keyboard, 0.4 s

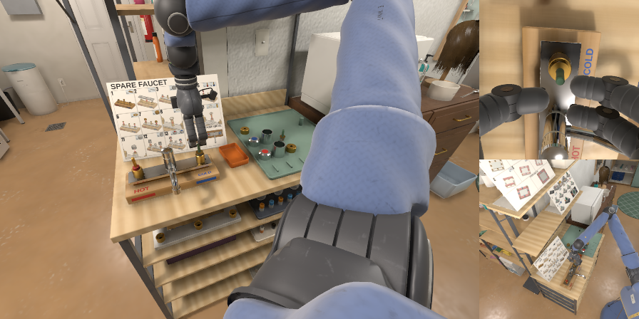R -147 375 589, -1 100 0, 38 0 -92, 17, tips 0 -21 159, 15 19 160, -15 18 160. Base. Head -56 37. Camera 521, 0 61 79, 100 0 0

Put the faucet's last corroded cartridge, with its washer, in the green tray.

> d1 f9 q1
